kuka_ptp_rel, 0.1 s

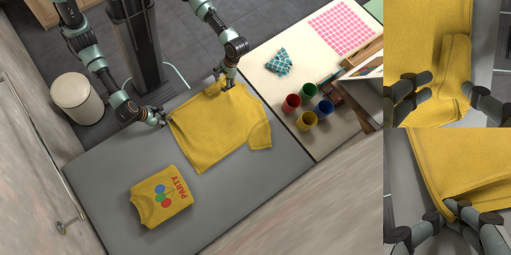R joints -12 4 87 41 -70 3, 371 -131 26, 15 57 -81, 97 -26 0, 0, tips 0 -6 145, 12 3 147, -12 5 148. L joints -7 -6 96 5 -89 1, 374 161 54, 0 -19 -98, -100 -3 1, 35, tips 0 26 145, 12 -26 146, -12 -26 146. Torso joints 874. Base. Camera 801 -300 1197, -27 19 -94, 56 83 1

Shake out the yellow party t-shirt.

L: PTP_REL {A1 0.18, A2 -0.63, A3 -1.09, A4 -1.65, A5 0.98, A6 -0.67}
L: GRIP(40.4)
